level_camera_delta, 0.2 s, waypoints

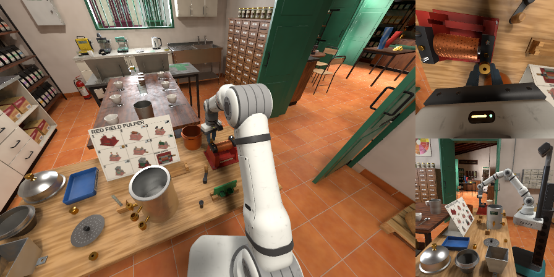R 21 568 632, 0 100 1, -83 1 -55, 24. Base. Camera 719, 0 66 75, 100 0 0

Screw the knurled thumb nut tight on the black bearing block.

R500499499500558501476
